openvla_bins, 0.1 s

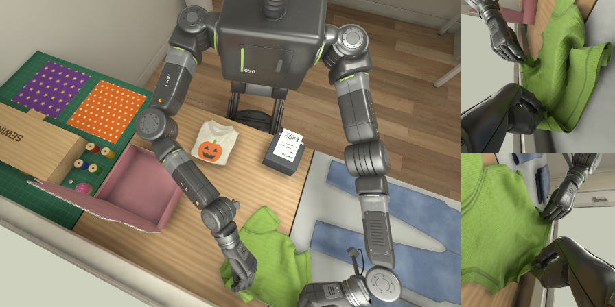R 16 363 606, -26 88 39, 89 38 -25, 0, tips 14 47 122, 21 58 127, 4 55 125, -13 48 122, -27 50 109. L 222 446 591, -21 88 43, 97 23 -1, 0, tips 17 -50 120, 22 -60 126, 4 -54 124, -12 -50 121, -28 -53 110. Base. Camera 779, -1 -37 -93

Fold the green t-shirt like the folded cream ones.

131 127 130 131 126 122 0 128 128 128 128 128 128 128 128 128 128 128 128 128 128 128 131 127 129 129 129 129 0 128 128 128 128 128 128 128 128 128 128 128 128 128 128 128 128 128 128
